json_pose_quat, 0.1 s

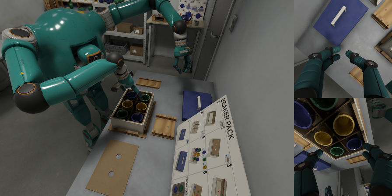R 407 18 135, 6 36 -93, -99 15 0, 103, tips 0 -61 146, 12 59 147, -12 59 147. L 558 308 184, 30 -8 -95, -52 -85 -9, 12, tips 0 15 146, 12 -14 146, -12 -14 147. Base. Camera 792 -452 645, -39 63 -67, 83 55 3
{"right": {"position": [0.407, 0.018, 0.135], "rotation": [0.144, -0.642, 0.744, 0.121], "gripper": 0.103, "thumb": [0.000, -0.061, 0.146], "index": [0.012, 0.059, 0.147], "middle": [-0.012, 0.059, 0.147]}, "left": {"position": [0.558, 0.308, 0.184], "rotation": [0.003, -0.949, 0.272, -0.158], "gripper": 0.012, "thumb": [0.000, 0.015, 0.146], "index": [0.012, -0.014, 0.146], "middle": [-0.012, -0.014, 0.147]}, "base": [0.000, 0.000, 0.000]}

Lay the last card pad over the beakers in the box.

{"right": {"position": [0.419, -0.004, 0.135], "rotation": [0.152, -0.701, 0.690, 0.097], "gripper": 0.088, "thumb": [0.000, -0.055, 0.146], "index": [0.012, 0.048, 0.147], "middle": [-0.012, 0.048, 0.147]}, "left": {"position": [0.557, 0.308, 0.184]}}
